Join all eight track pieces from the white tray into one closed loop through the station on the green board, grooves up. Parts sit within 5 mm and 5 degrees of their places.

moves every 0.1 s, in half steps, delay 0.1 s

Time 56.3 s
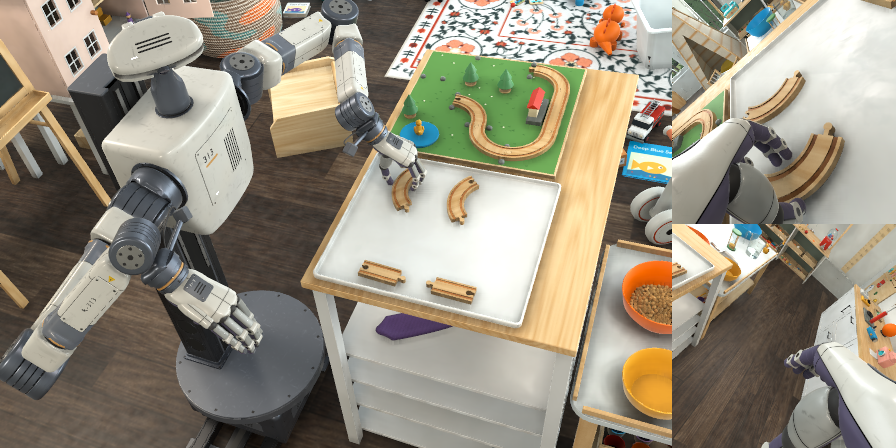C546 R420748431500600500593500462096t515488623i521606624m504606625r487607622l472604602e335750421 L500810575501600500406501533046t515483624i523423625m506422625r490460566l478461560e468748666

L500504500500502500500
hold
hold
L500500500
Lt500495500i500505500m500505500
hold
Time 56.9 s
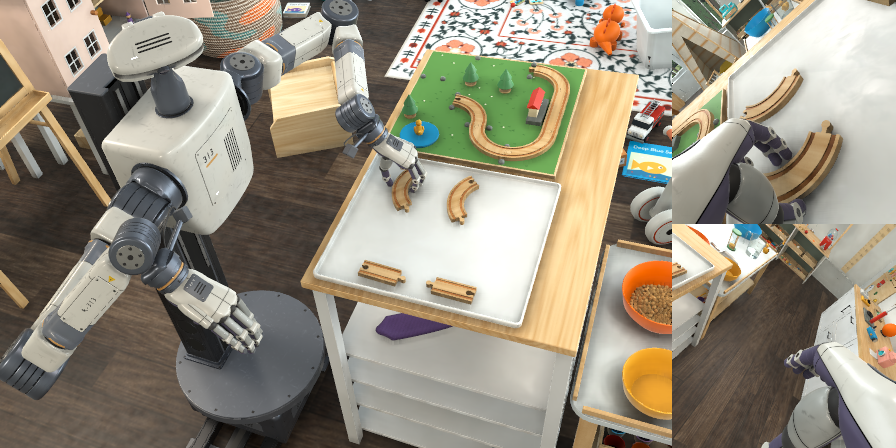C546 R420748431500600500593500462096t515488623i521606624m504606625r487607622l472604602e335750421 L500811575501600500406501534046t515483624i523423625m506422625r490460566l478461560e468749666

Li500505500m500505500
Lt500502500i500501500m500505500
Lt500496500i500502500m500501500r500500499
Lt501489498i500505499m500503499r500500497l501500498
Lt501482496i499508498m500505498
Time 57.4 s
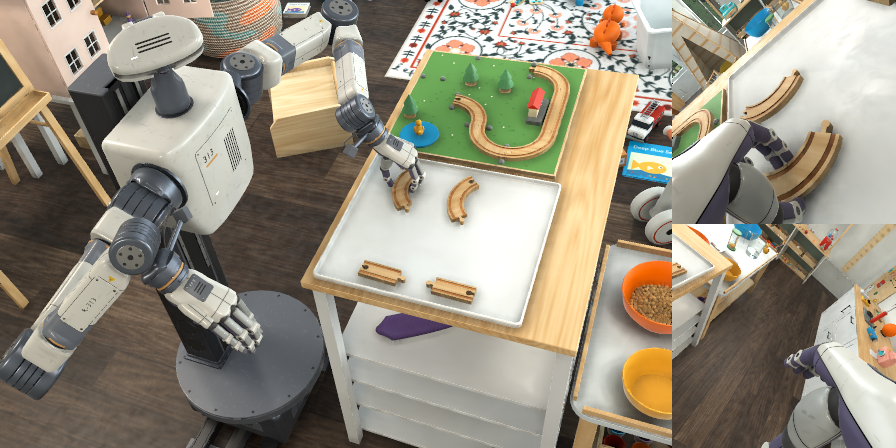C546 R420748431500600500593500462096t515488623i521606624m504606625r487607622l472604602e335750421 L500811575501600500406501534039t515482624i524427626m506428625r490460566l478461560e468749666

Lm500507498r500500497l501500497
L501490503t501483497i499510498m499508498r500500497
L503460514500498500500t501484497r500500497l501500498
L510426530500494500500r500500497l500500498
L515404551500488500500r500500497l500500498
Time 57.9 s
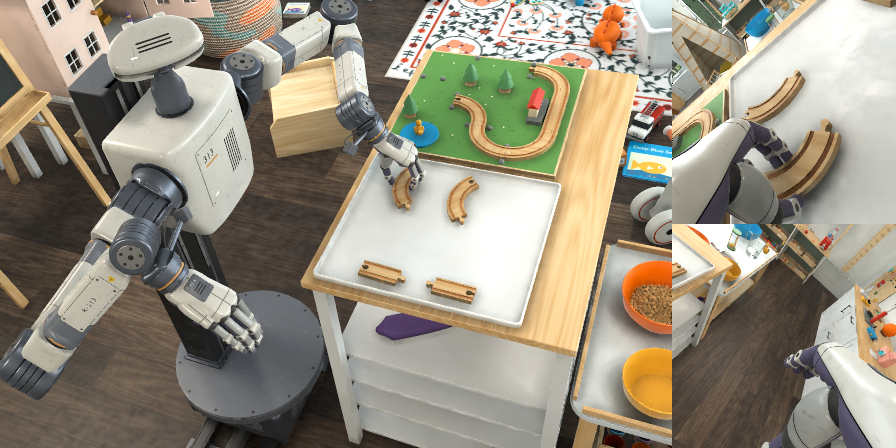C546 R420748431500600500593500462096t515488623i521606624m504606625r487607622l472604602e334750421 L501808576501600500406501534036t515479624i523428625m506428625r490460561l479461556e467748667

L520402572500480500500
L526422595500474500500r500499498l500499498
L532452613500472500500
L536478623500474500500
L537494628500474500500r499499499l500499498e413494537
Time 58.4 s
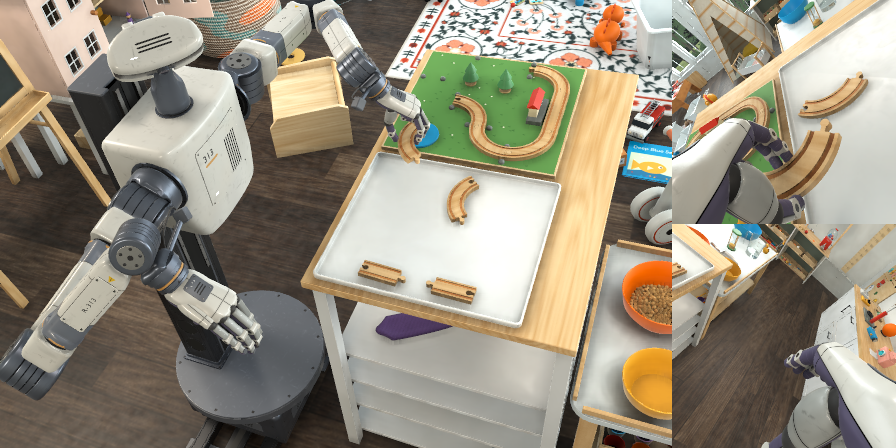C546 R420748431500600500593500462096t515488623i521606624m504606625r487607622l472604602e335750421 L506788595501600500401501516036t515479624i523428625m506428625r491459558l479460553e451741678

L538500630502472501500e418498529
L537500628500472500500e429502522
L537500628500474500500r500499499e440500518
L538500630501474498500e449500510
L536500629501474498500e464498505
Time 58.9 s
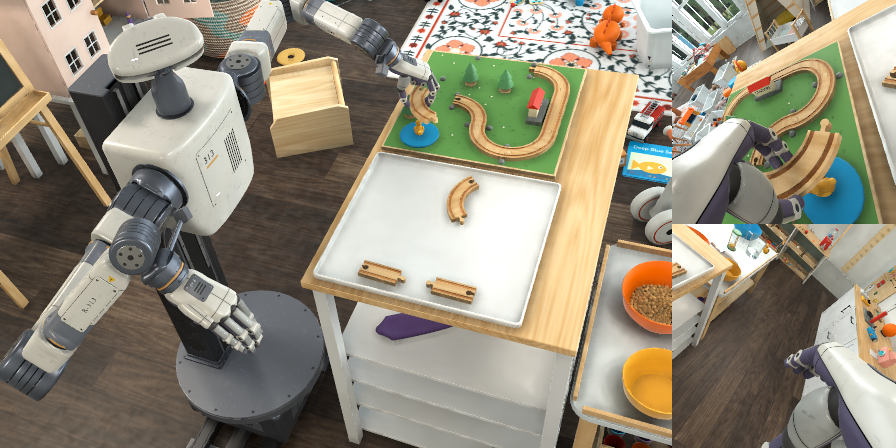C546 R420748431500600500593500462096t515488623i521606624m504606625r487607622l472604602e335750421 L516787628500600500400500493036t515479624i523428625m506428625r490458557l478459551e431740685

L536502629502472501500e474502505
L538504630500472500500
L534518618500474500500
L525550591501478498500
L515574555503484499500
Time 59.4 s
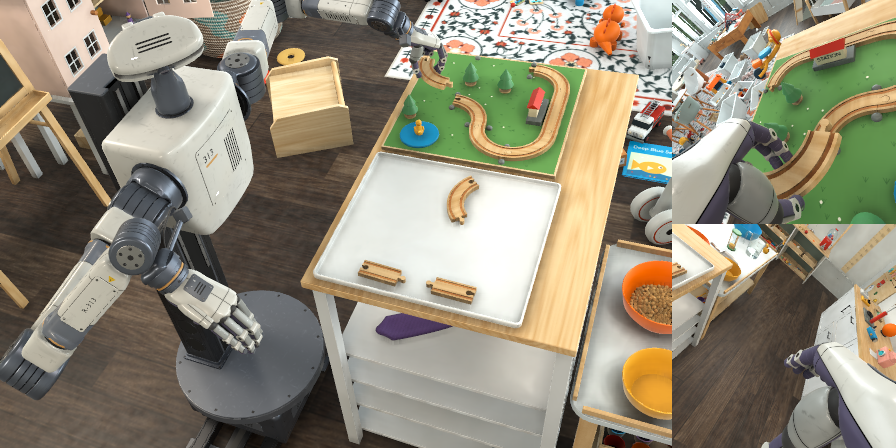C546 R420748431500600500593500462096t515488623i521606624m504606625r487607622l472604602e335750421 L525789660500600500405500470036t515479624i523428625m506428625r490458556l478459551e425740686

L509578527
L505562510
L501536503
hold
hold
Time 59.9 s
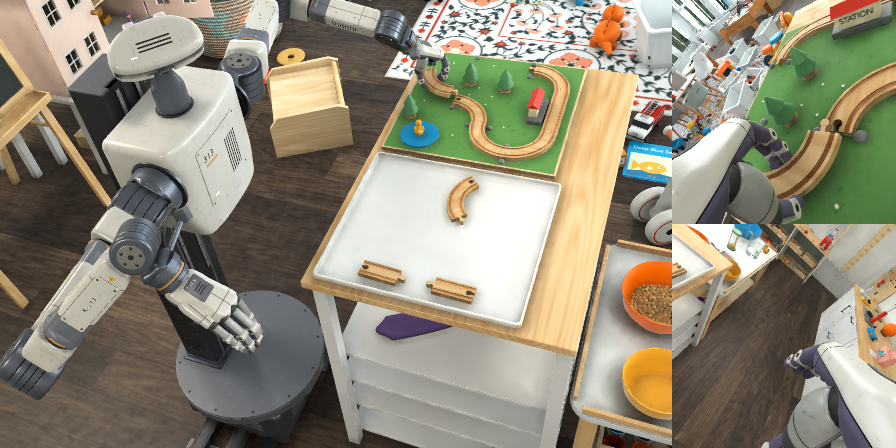C546 R420748431500600500593500462096t515488623i521606624m504606625r487607622l472604602e335750421 L528804668501600501407501464036t515479624i523428625m506428625r490458556l478459551e427739686

hold
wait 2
L501500496
L503502493
L506502490501500503500
L506504490
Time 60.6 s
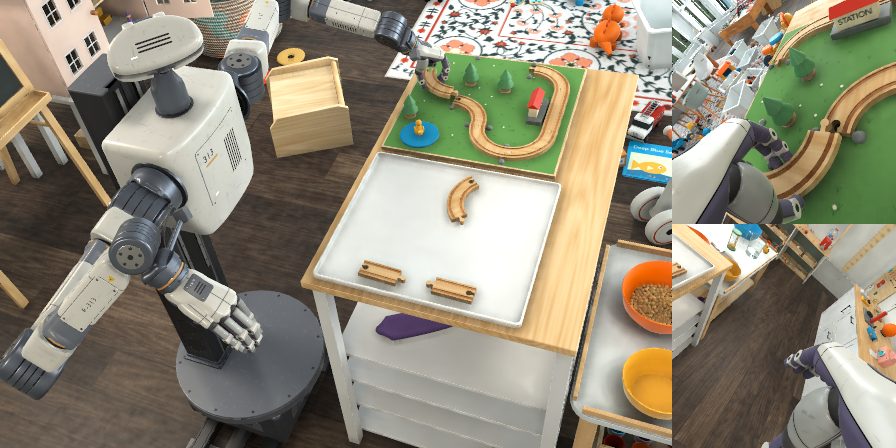C546 R420748431500600500593500462096t515488623i521606624m504606625r487607622l472604602e335750421 L528804668501600501407501464036t515479624i523428625m506428625r490458556l478459551e427739686

L505504491
L504504495
L503504499
L500504500
L500504500
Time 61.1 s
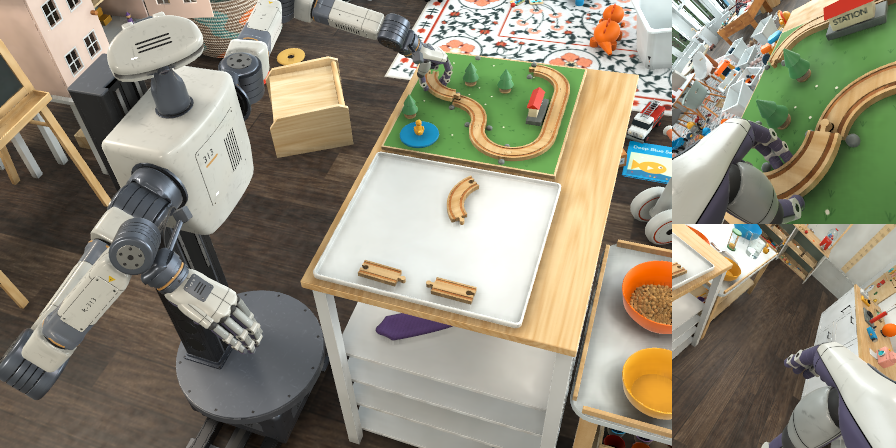C546 R420748431500600500593500462096t515488623i521606624m504606625r487607622l472604602e335750421 L529805666500600501407500463036t515479624i523428625m506428625r490458556l478459551e430739685

L501504498
L503504499
L503504499
L500504500
L500508500
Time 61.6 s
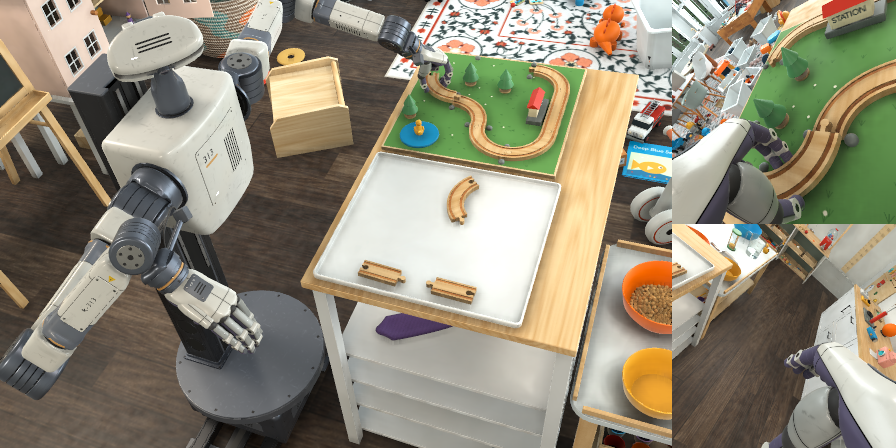C546 R420748431500600500593500462096t515488623i521606624m504606625r487607622l472604602e335750421 L529807666500600501407500464036t515479624i523428625m506428625r490458556l478459551e430739685

L499510502
L500512500
L500508500
L500504500
hold
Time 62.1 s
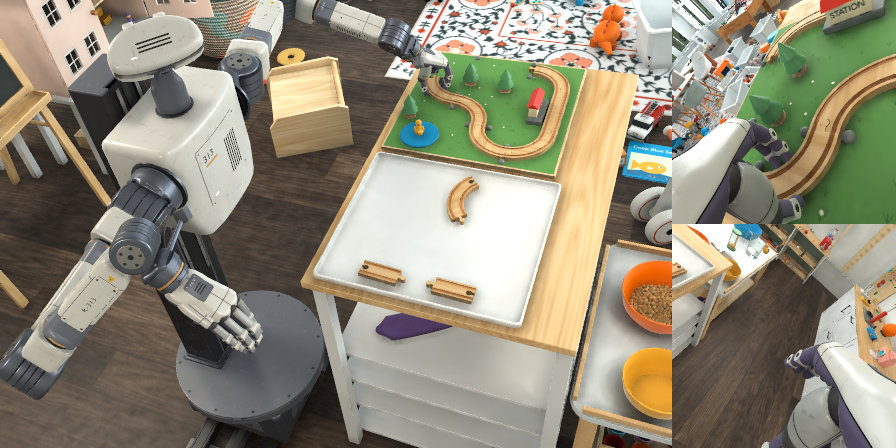C546 R420748431500600500593500462096t515488623i521606624m504606625r487607622l472604602e335750421 L529809666500600501407500463036t515479624i523428625m506428625r490458556l478459551e431739685

hold
Lt500488498i499506499m500505499
L500498500t500497500i500502500m500502500
L500496500t500501500i500499500m500499500
L500490500t500503500i500497500m500497500
L500472500t500505500i500495500m500494500
L500452500t500507500i500493500m500493500r500502503l501502503
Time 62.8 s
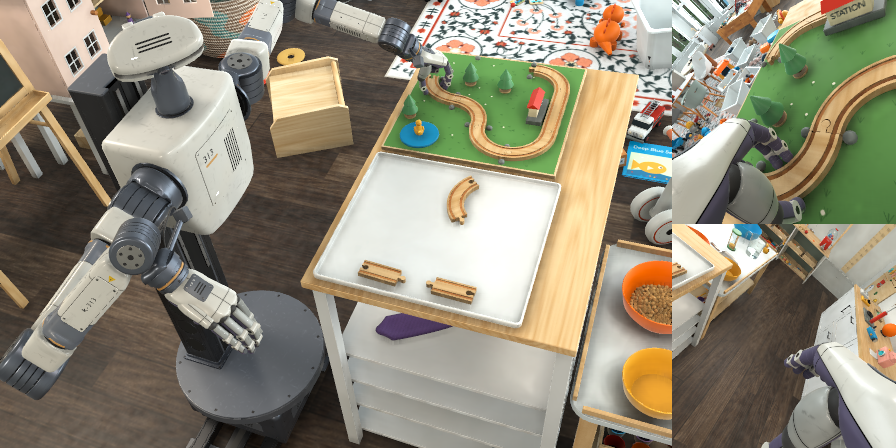C546 R420748431500600500593500462096t515488623i521606624m504606625r487607622l472604602e335750421 L529808666499600501407500464042t515482624i523425625m506425625r490458556l478459551e431739685

L500438500t500505500r500502506l500502505e488506504
L501434498r500501505
L501432498r500500503
L500438500r500500502l501500502
L500458500r500500502
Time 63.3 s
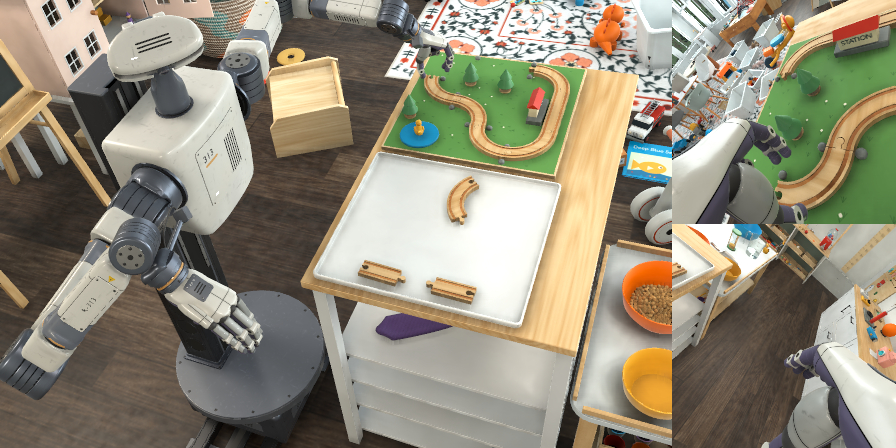C546 R420748431500600500593500462096t515488623i521606624m504606625r487607622l472604602e335750421 L529792666500600501407500464053t515488624i523419625m506419625r490460562l478461556e428740685

Lr500500502l501500502
Lr500500502l500500502
Lr500500502
Ll500500501
Li500499500m500501500
Lt500505501i498492501m499511495
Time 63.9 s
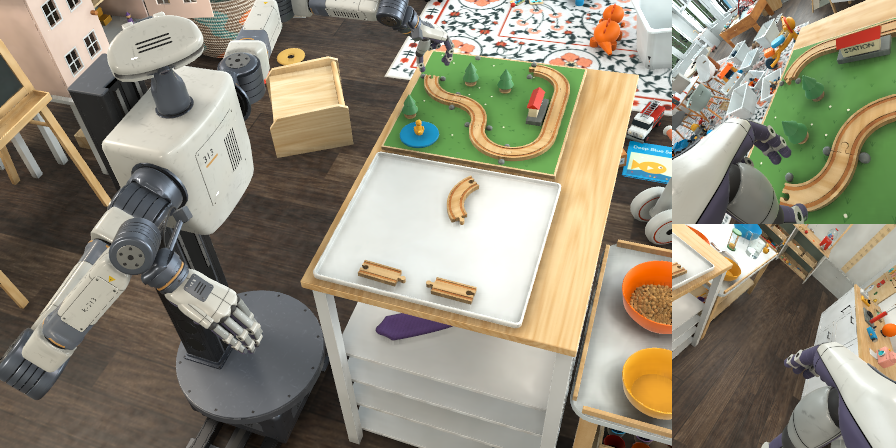C546 R420748431500600500593500462096t515488623i521606624m504606625r487607622l472604602e335750421 L529788666500600501407500464054t515488624i523419625m506419625r490460566l478461559e428740686

Lt500514501i495484501m499529479
Lt500520499i494483499m500534460
Lt501518498i494485497m501522458
Lm501508477
Lm501502492
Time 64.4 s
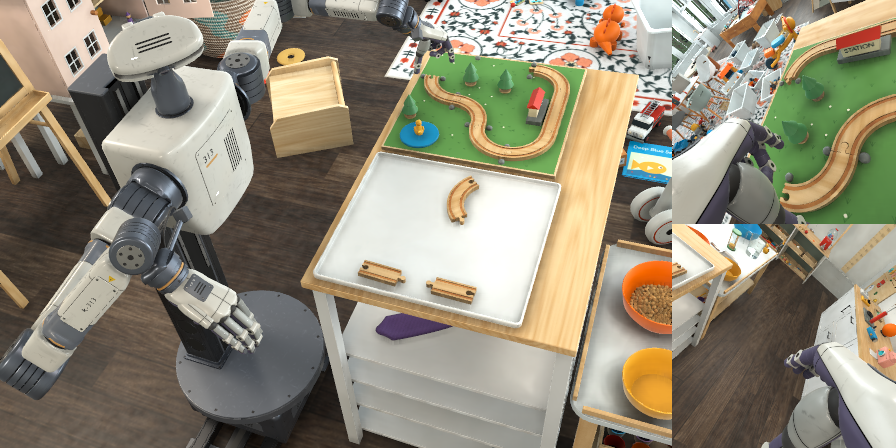C546 R420748431500600500593500462096t515488623i521606624m504606625r487607622l472604602e335750421 L529788666500600501407500464065t515508624i517399625m506456585r490460566l479461559e428740686

Lm500500496
hold
hold
hold
L498496465498494499500t500486501i500515501
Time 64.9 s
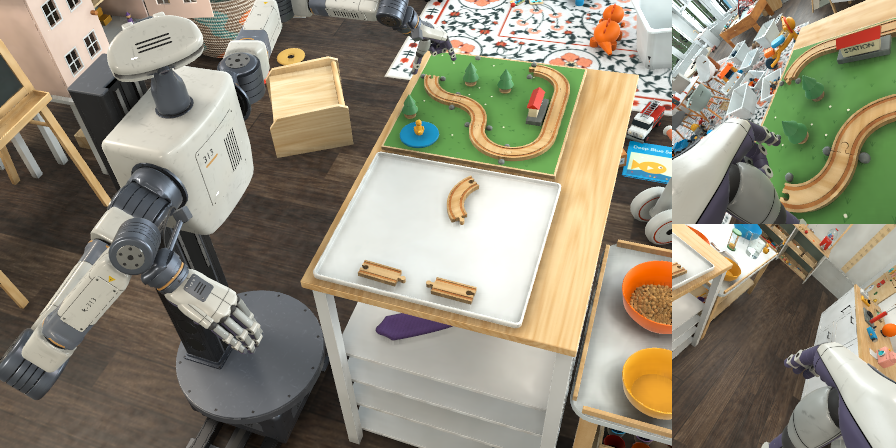C546 R420748431500600500593500462096t515488623i521606624m504606625r487607622l472604602e335750421 L529788666500600501407500464071t515512623i515395624m506457575r490460566l479461559e428740686

L496492428494490498500t500484501i500517501
L496492392493486497500t500487500i500514500
L496496376493484497500t500488500i500506500
L496500366493484497500t500493500i500507500
L496500366493482495500t500497500i500502500
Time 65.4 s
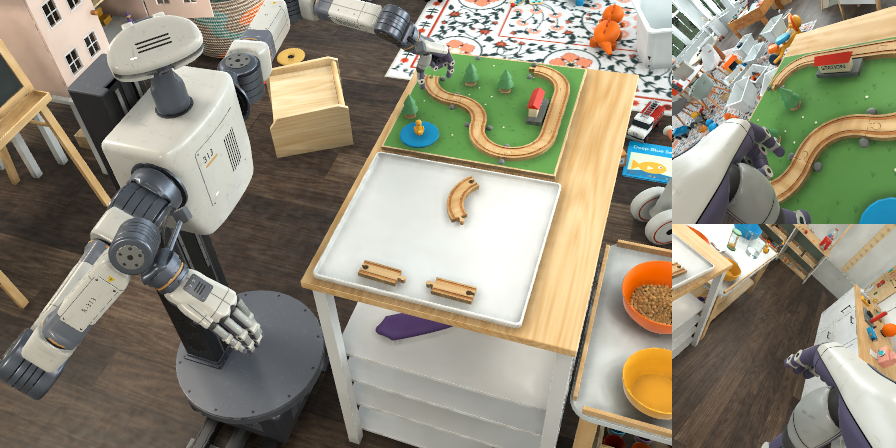C546 R420748431500600500593500462096t515488623i521606624m504606625r487607622l472604602e335750421 L528787643502600496411500454042t515492624i515414625m506457575r490460566l479461559e436740684

L496500366493482495500t500494500i500506500m500500499
L495500363491482495500t500497500i500503500
Re500500500 L494500365491482495500t500495500i500507500e602504441
L494500365491482495500t499500500i500500501e609500428
L495500367493482495500i500498500
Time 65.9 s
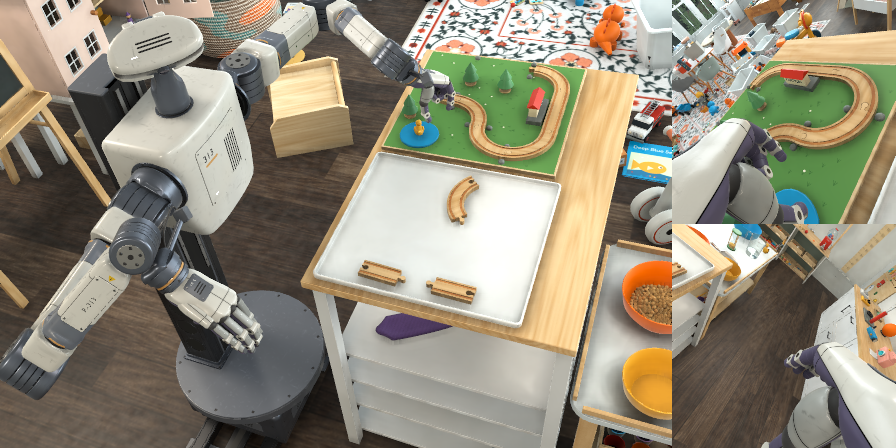C546 R420748431500600500593500462096t515488623i521606624m504606625r487607622l472604602e335750421 L527787609508599491420501441032t515486624i515422625m506457574r490460566l479461559e459741673

L494502365493482495500m500500501
L495504363493482495500t500501500i500499500
L495504363494482493500e591508381
L495512367494484493500e576500379
L493518367494484493500e568480367
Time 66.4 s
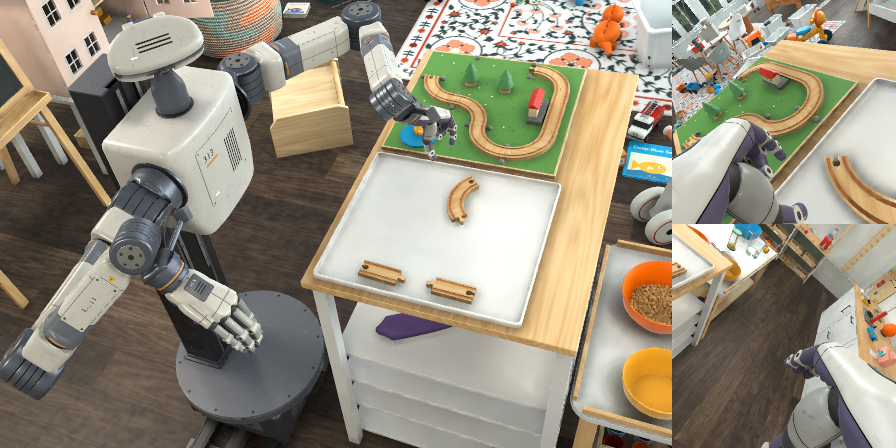C546 R420748431500600500593500462096t515488623i521606624m504606625r487607622l472604602e335750421 L526788575515598487430501429034t515487624i515419626m506457575r490460566l479461559e484743648

Re497498501 L493522367494482493500e555476362
L494522365494482493500e543488354
Re500500500 L493524367494482493500e529490357
L494524365495482492500e517500355
L494524369495482492500e504510356
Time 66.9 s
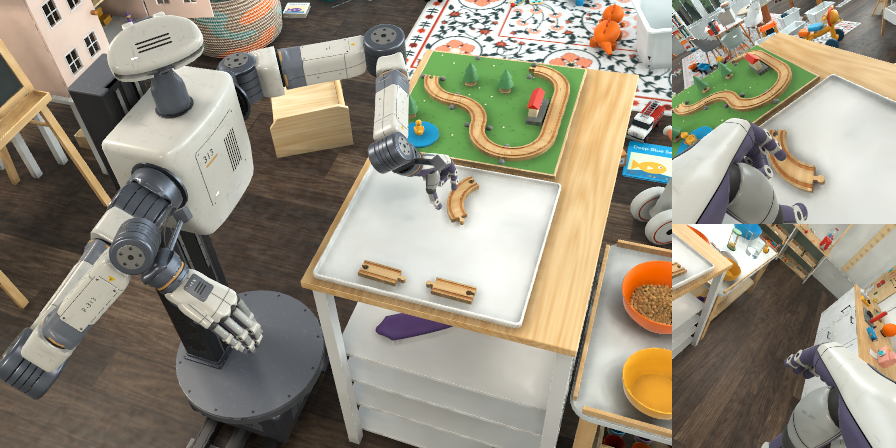C546 R420748431500600500593500462096t515488623i521606624m504606625r487607622l472604602e334750421 L524794541523596485442501418034t515487624i515419626m506457575r490460566l479461559e497739612

L492526369495484492500e490520357
L494526365495484492500
L493524367495484492500
L493522378497486492500
L495522391496490494500
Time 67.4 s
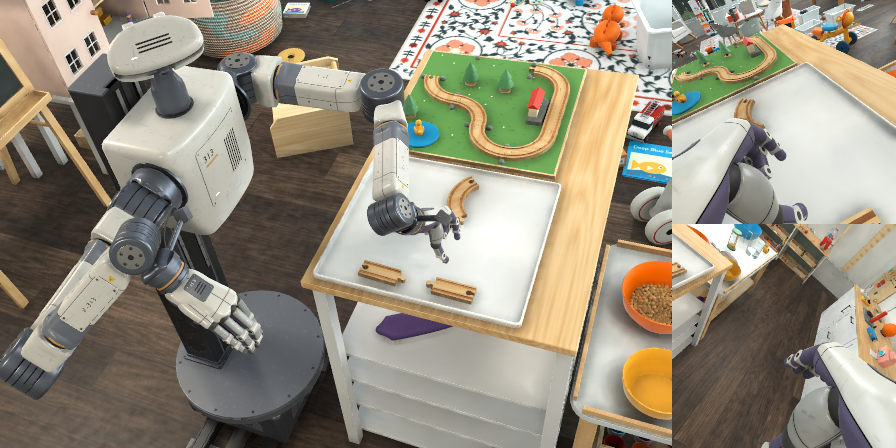C546 R420748431500600500593500462096t515488623i521606624m504606625r487607622l472604602e334749421 L523800508532594486455502411034t515487624i515419626m506457575r490460566l479461559e494744576

L497530418498494495500
L498536444
L499528474
L501510492498500499500
hold
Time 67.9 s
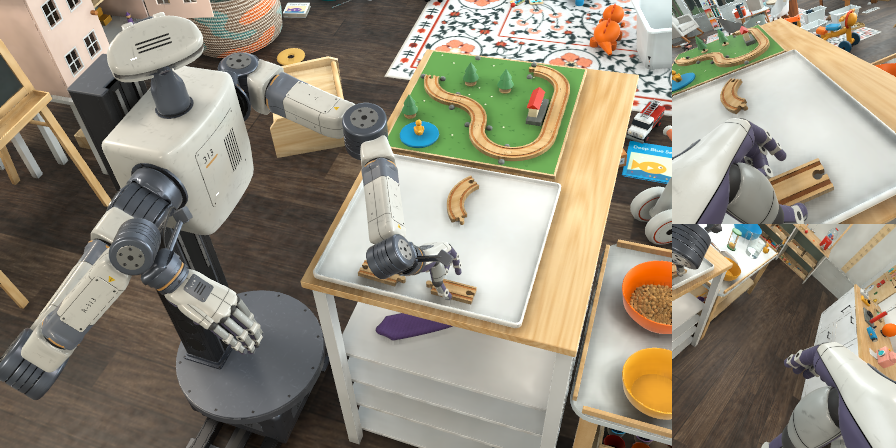C546 R420748431500600500593500462096t515488623i521606624m504606625r487607622l472604602e334750421 L522806492535593487459502409034t515487624i515419626m506457575r490460566l479461559e483750555

hold
hold
L500504500t500497500i500503500m500500499
L502508501t501491499i501508499m500500498r500500499l500500499
L502512501t500496500i500503500m500500499r499500500l501500500
L500512500t501491499i501509499m500500498r500500498l501500499
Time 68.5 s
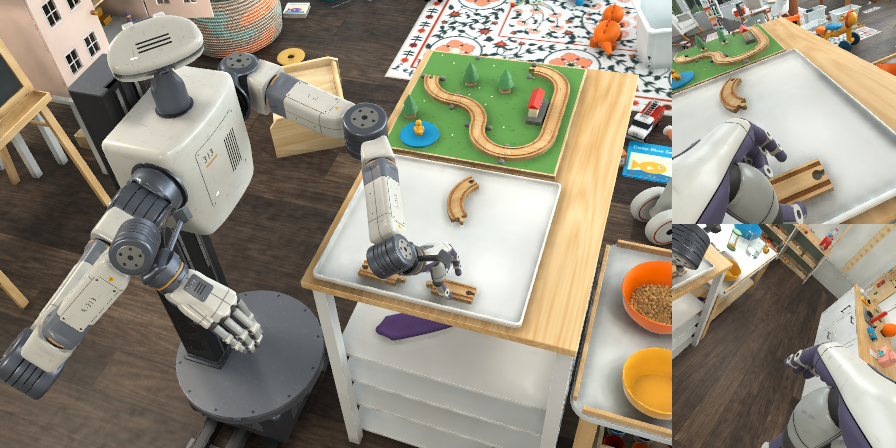C546 R420748431500600500593500462096t515488623i521606624m504606625r487607622l472604602e334750421 L522807492535593486459502409029t515484624i515423625m506457574r490460566l478461559e483751555

L500512500t500503500i500498500m500500501r500500501l500500501
L500512500l500500501
L500512500
L500512500i499498500e497514501
hold
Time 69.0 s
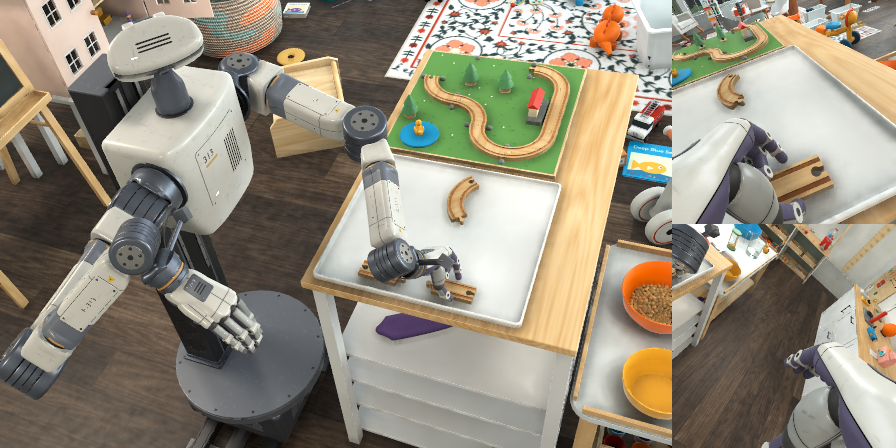C546 R420748431500600500593500462096t515488623i521606624m504606625r487607622l472604602e334750421 L522810492535593486459502409029t515483624i516423625m506457574r490460566l479461560e483753555

hold
hold
Lt500495500i500504500
hold
Lt500495500i500504500
Lt500497500i500504500
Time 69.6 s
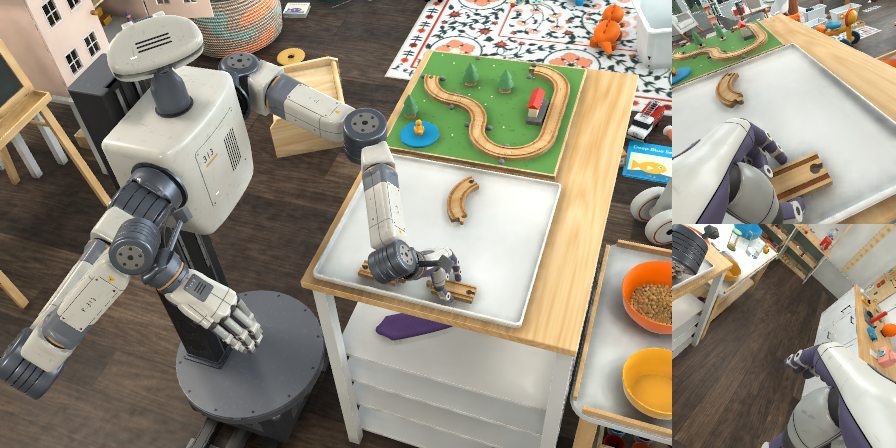C546 R420748431500600500593500462096t515488623i521606624m504606625r487607622l472604602e334750421 L522811492535593486459502409025t515481624i515425625m506457574r490460566l479461560e482754555

Lt500497500i500504500
hold
Lt500491498i501509498m500500498r500500497l500500498
Lt501485497i502515497m500500497l501500497
L502496507t501484497i502516497m500500497r500500497
L509476527t501483496i502517496m500500497r500500497l501499497
L517456556m500500497r500500497
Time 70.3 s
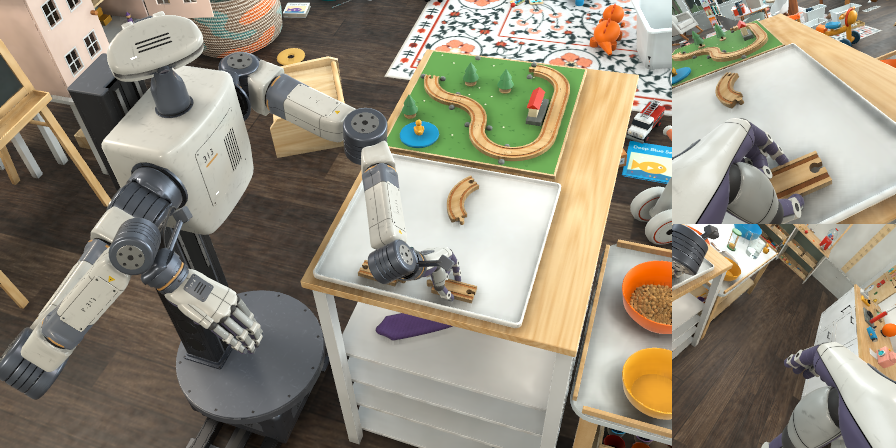C546 R420748431500600500593500462096t515488623i521606624m504606625r487607622l472604602e334750421 L522811492535593486459502409021t515478624i515428625m506457571r490460563l479461557e483754555

L530452591m500500497r500500497l500500498
L536462614t502483496m500500497r500500497l500500498e553478619
L539470626e546474625
L541470629m500500497r500499497l500499498e535476631
L541470629e524476627
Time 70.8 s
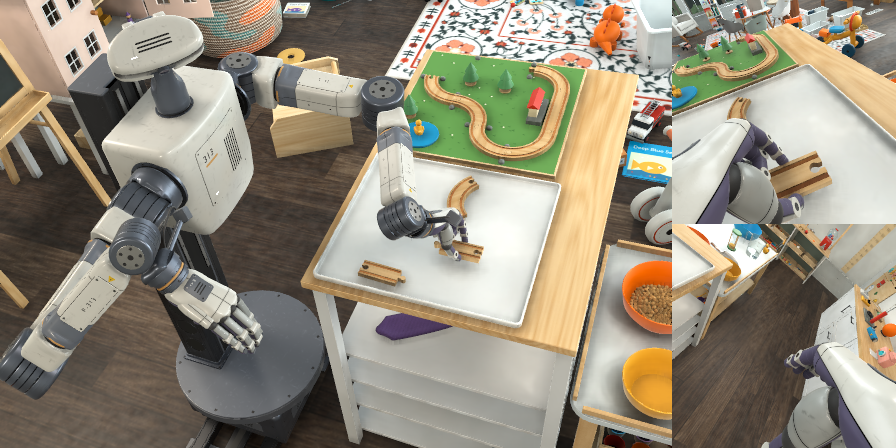C546 R420748431500600500593500462096t515488623i521606624m504606625r487607622l472604602e334750421 L530801515535593486459502409020t515478624i515428625m506457567r490460559l479460553e494748579

L541470629e513478627
L541470629m500499498r500499499l500499499e504476624
L539470626500498500500e495476620
L541468629e487476617
L539472626m500499499r499499499e478484614
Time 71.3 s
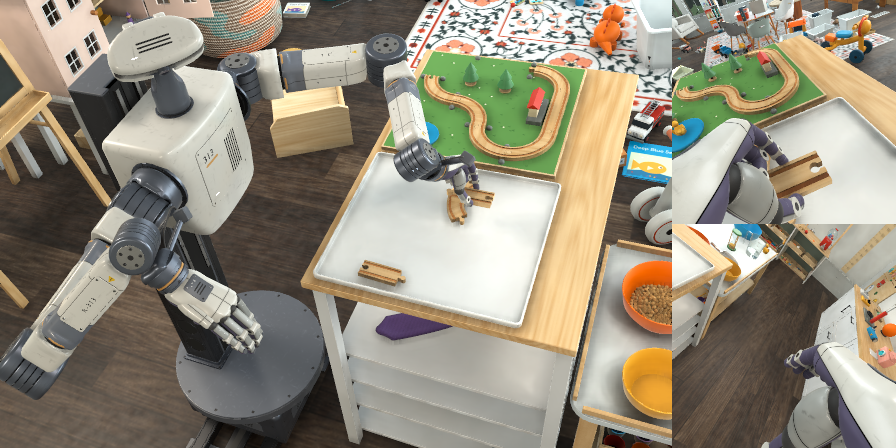C546 R420748431500600500593500462096t515488623i521606624m504606625r487607622l472604602e334750421 L540793548535593486459501409021t515478624i515428625m506456563r490459557l478459551e497742611

L541474627502498501500e470486611
Re503504499 L541480629e465488602
L540486631e457488601
L539494628e453494595
L541496629e453500585
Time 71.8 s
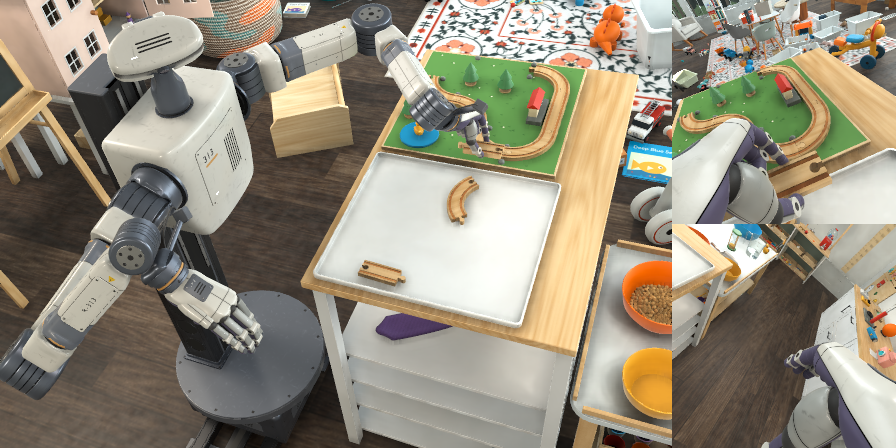C546 R420748431500600500593500462096t515488623i521606624m504606625r487607622l472604602e335750421 L550788580535593487460502408021t515478624i515428625m506455562r490458556l478458551e490739638

L542498632e452502576
L541502633e449504571
L542502632e450504562
L542498630e455500551
L542498632
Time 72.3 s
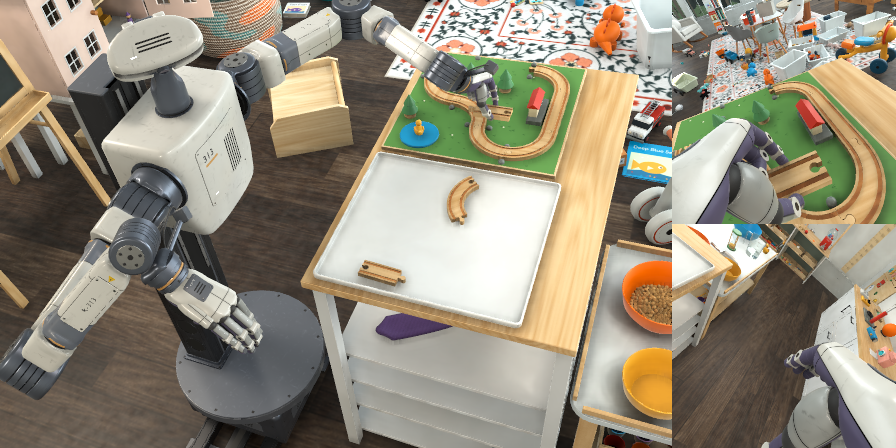C546 R420748431500600500593500462096t515488623i521606624m504606625r487607622l472604602e335750421 L561787613535593487460502408021t515478624i515428625m506455562r490458556l478458551e478739657

L540498631501498498500
L540502631
L542500632
L540500631
L539500628
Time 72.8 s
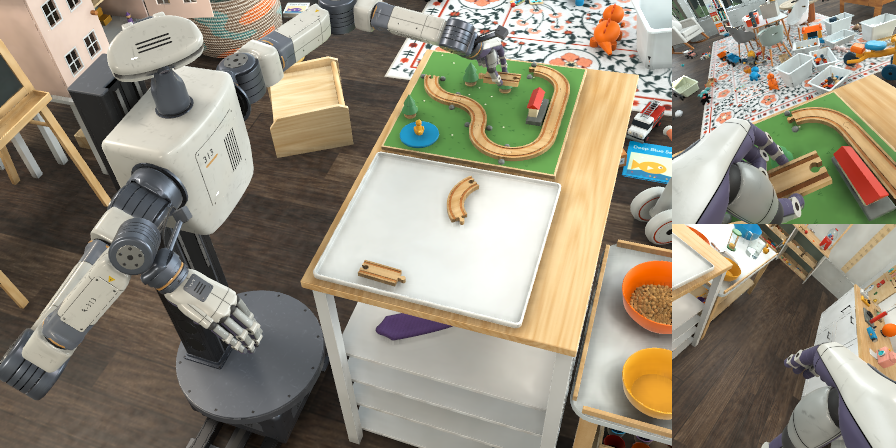C546 R420748431500600500593500462096t515488623i521606624m504606625r487607622l472604602e335750421 L572787646535593487461502408021t515478624i515428625m506455562r490458556l478458551e469740665

L541500629500498500500e506496496
L541502629e516498485
L541512623e529504475
L531544598e533514470
L524570565e531524465
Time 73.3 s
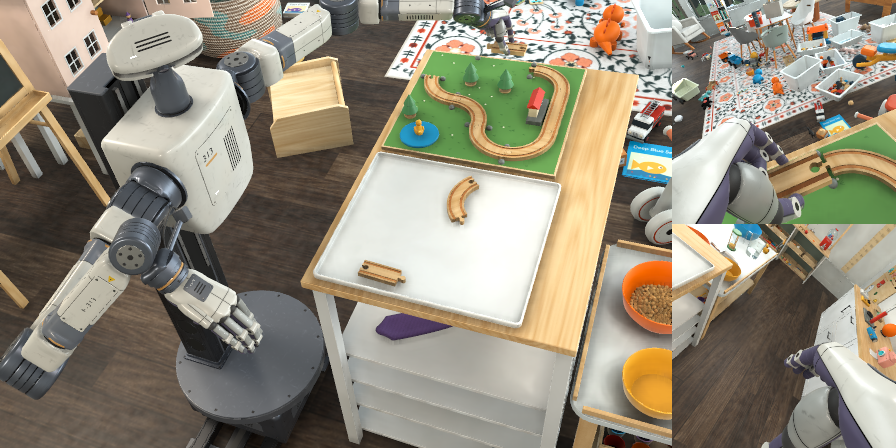C546 R420748431500600500593500462096t515488623i521606624m504606625r487607622l472604602e334750421 L581788679535593487461501408021t515478624i515428625m506455562r490458556l478458551e471741663

L514578535
L507568515
L504538501
hold
hold
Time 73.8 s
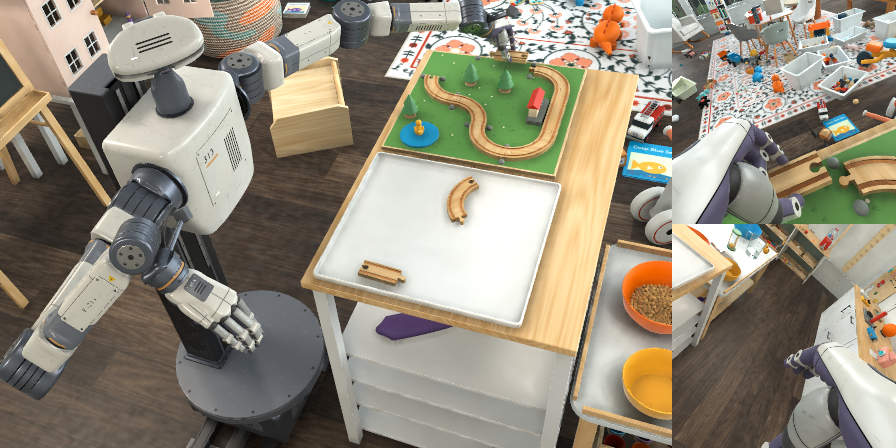C546 R420748431500600500593500462096t515488623i521606624m504606625r487607622l472604602e335750421 L585804689535593487461502408021t515478624i515428625m506455562r490458556l478458551e477747657

L498500499
hold
hold
L504500495
L518504475
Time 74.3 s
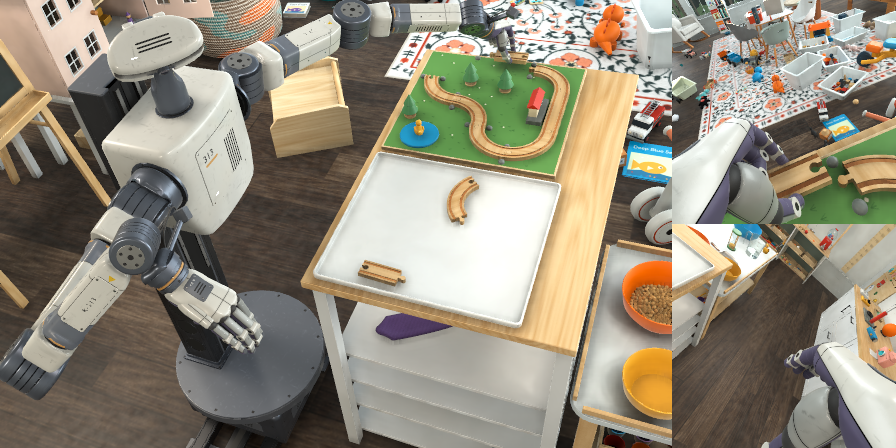C546 R420748431500600500593500462096t515488623i521606624m504606625r487607622l472604602e335750421 L585804689535593487461502408021t515478624i515428625m506455562r490458556l478458551e477747657

L530508456500502500500
L526508461
hold
hold
hold
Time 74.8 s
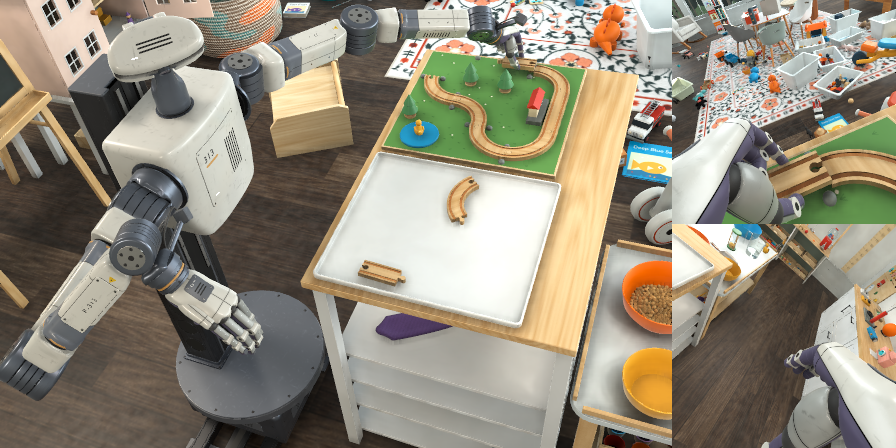C546 R420748431500600500593500462096t515488623i521606624m504606625r487607622l472604602e335750421 L589805682535593487461502408021t515478624i515428625m506455562r490458556l478458551e481748652

hold
hold
hold
hold
L500500500
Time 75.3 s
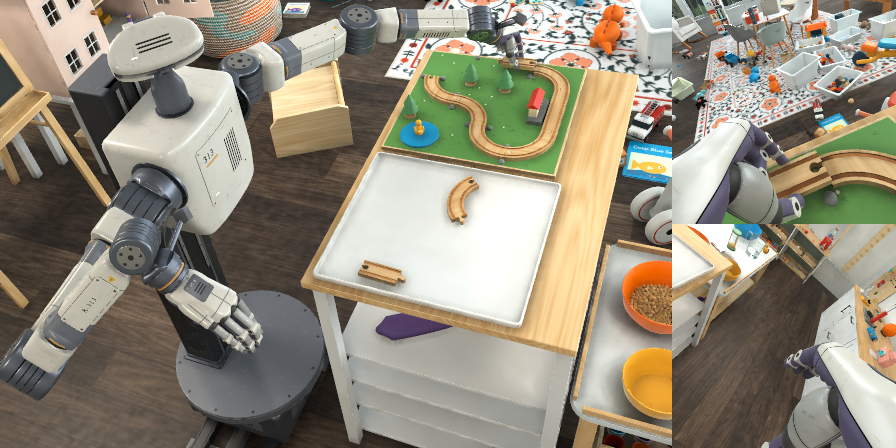C546 R420748431500600500593500462096t515488623i521606624m504606625r487607622l472604602e335750421 L589805682535593487461502408021t515478624i515428625m506455562r490458556l478458551e481748652

L500502500
L500506500499500502500
L500506500
L500506500
L500504500
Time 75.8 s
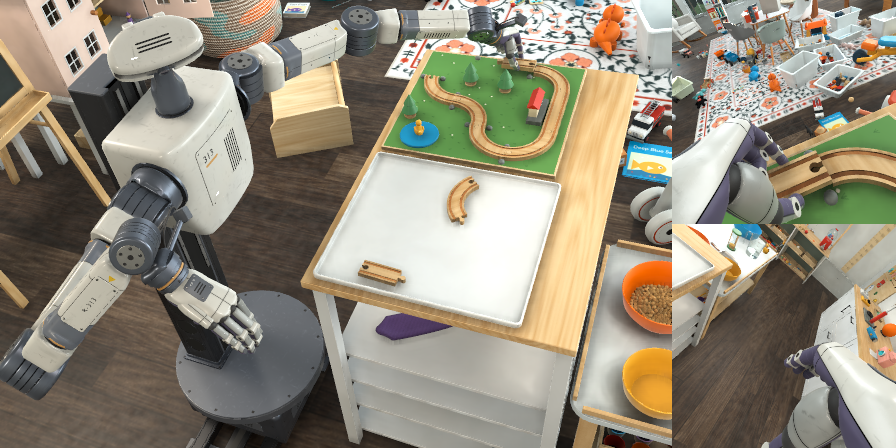C546 R420748431500600500593500462096t515488623i521606624m504606625r487607622l472604602e335750421 L589806682534593487461501408021t515478624i515428625m506455562r490458556l478458551e482748651

hold
L503502499
L502506501
L500508500
L497510501
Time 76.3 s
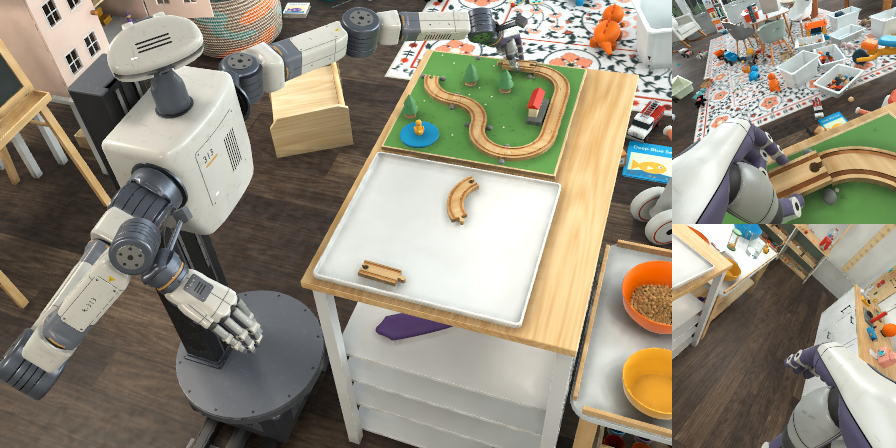C546 R420748431500600500593500462096t515488623i521606624m504606625r487607622l472604602e335750421 L589807682534593487461501408021t515478624i515428625m506455562r490458556l478458551e482749650

L498512499
L500510500
hold
hold
L500500500
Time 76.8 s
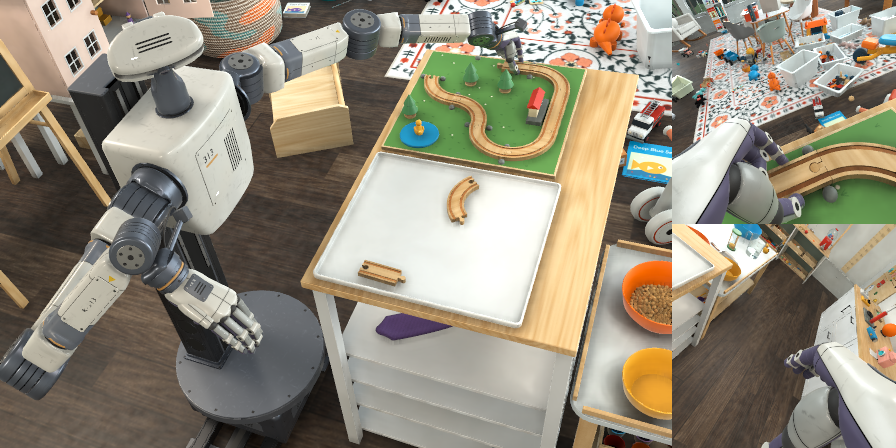C546 R420748431500600500593500462096t515488623i521606624m504606625r487607622l472604602e335750421 L589809682534593487461501408021t515478624i515428625m506455562r490458556l478458551e482750650

hold
Lt501487497i501512497r500499500
Lt500496499i500504499r500499500
L500498500t500501500i500499500r500501500
L500494500t500503500i500497500r500501500
L498488499t500505500i500495500
L497464497t500508500i500492500m500501505r500500503l501502502
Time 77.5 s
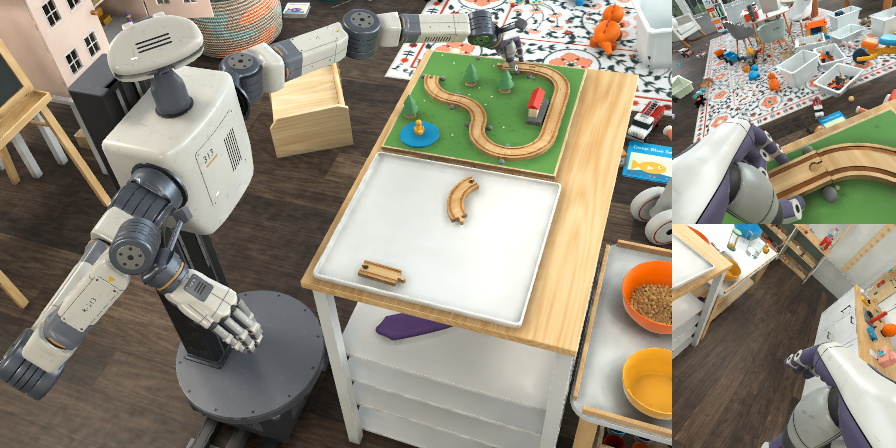C546 R420748431500600500593500462096t515488623i521606624m504606625r487607622l472604602e335750421 L589808682534593487461501408025t515480624i515425625m506455562r490458556l478458551e482750650

L495436492t500506500i500495500m500502507r500501504l501503503
L491408477501510503500m500502507r500501507l500502505
L483398459503520508500m500500506e472452541
L468426428508530514500m500500505r500500504l501500503e463462541
L455464399509538516500l501500502e460478543
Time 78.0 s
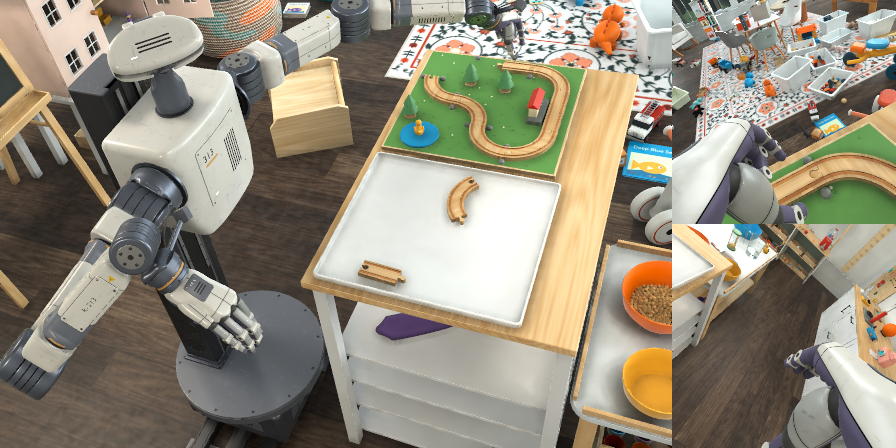C546 R420748431500600500593500462096t515488623i521606624m504606625r487607622l472604602e335750421 L587789676530594486453502412034t515487624i515420625m506457572r490459563l478461557e477742657

L449492382511544517500r500500502e462490537
L450498380511544515500l500500502e473494526
L448500377514544514500e481494516
L447502375514544514500
L446502377514542514500
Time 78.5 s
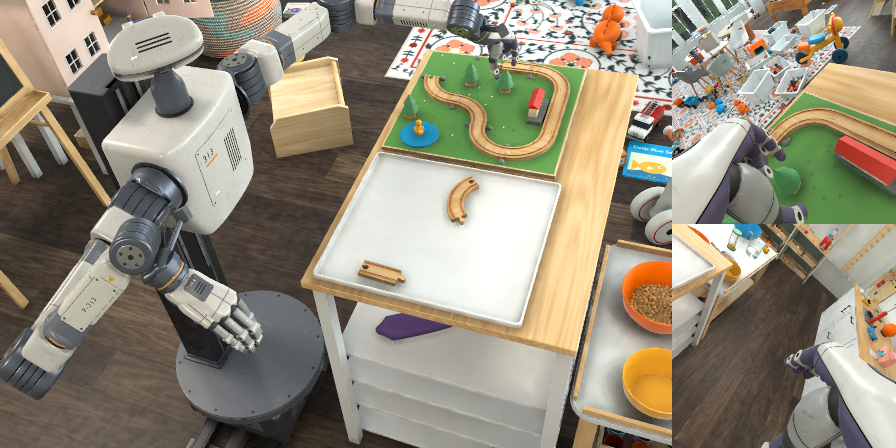C546 R420748431500600500593500462096t515488623i521606624m504606625r487607622l472604602e335750421 L573787647513599489424503435034t515487624i515420625m506457574r490459566l479461559e469738665

L447502375515542512500
L447502375517544511500
L446502377518544509500
L446500377518542509500e521486478
L445500376517542506500
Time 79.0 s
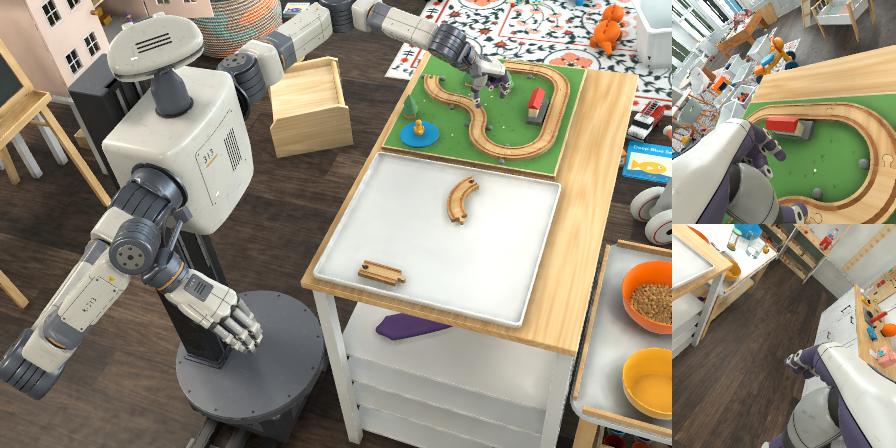C546 R420748431500600500593500462096t515488623i521606624m504606625r487607622l472604602e335750421 L559787617502600502405503468034t515487624i515420625m506457574r490459566l479461559e471738664

L445498376518542505500
L443502375518544503500
L445502376518544503500
L445504376519544501500e543486444
L446520383520542499500
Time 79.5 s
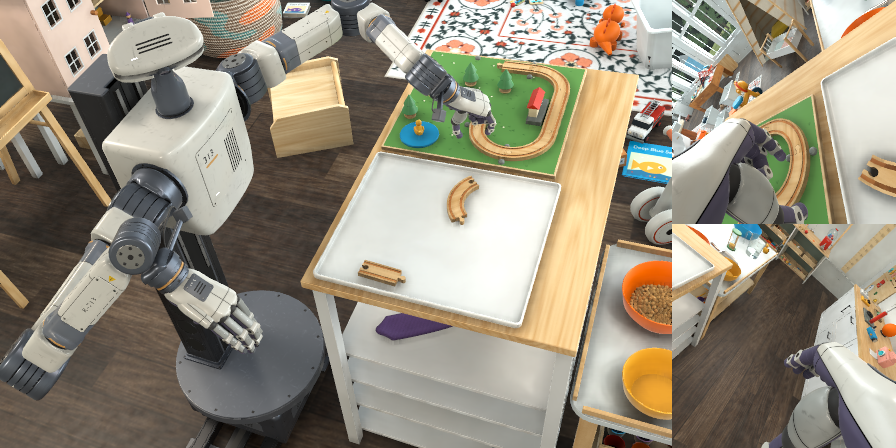C546 R420748431500600500593500462096t515488623i521606624m504606625r487607622l472604602e335750421 L544787586503598518400502505034t515487624i515420625m506457574r490459566l479461559e479736655

L450540391519540496500
L456564408519538496500
L465574429514534497500
L475574452510524497500e520522465
L485560471504512500500e514518475
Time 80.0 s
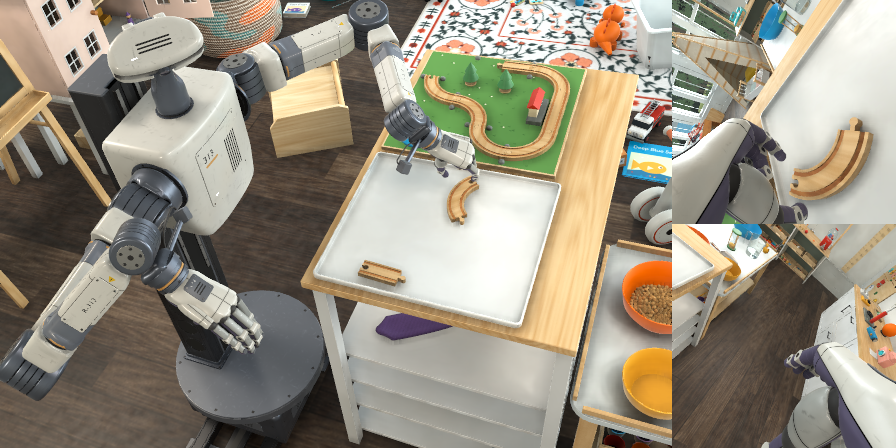C546 R420748431500600500593500462096t515488623i521606624m504606625r487607622l472604602e335750421 L534800563514594530407502537034t515487624i515420625m506457574r490459566l479461559e489738640

L494534487501504498500e507512488
Le501508498
hold
hold
L500500500
L500502500t500497500i500503500
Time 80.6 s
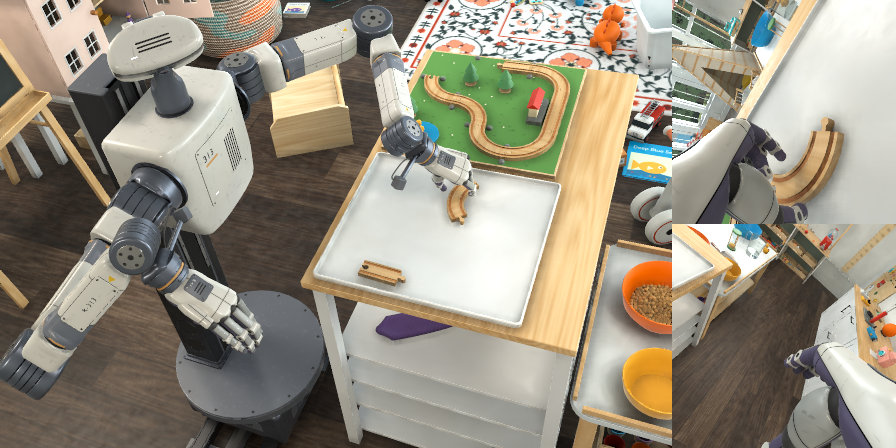C546 R420748431500600500593500462096t515488623i521606624m504606625r487607622l472604602e335750421 L532806560516594530409502540034t515487624i515420625m506457574r490459566l479461559e490740636

L500508500t500491500i501508500m500500499r500500499l500499499
L500512500t500497500i500503500m500499500r500501500l501500500
L500514500t501491499i501509499m500500498r500500498l501500499
L500512500t500503500i500497500m500500501r500500501l500500501
L500512500499502502500
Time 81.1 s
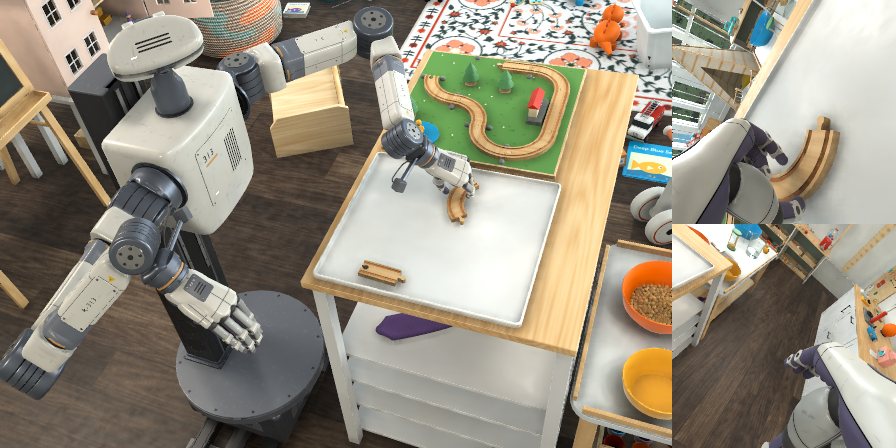C546 R420748431500600500593500462096t515488623i521606624m504606625r487607622l472604602e335750421 L532808560516594530408502540022t516479624i516428625m506457573r490460565l479461559e491741636

L500512500
L502512501
hold
L500502500
hold
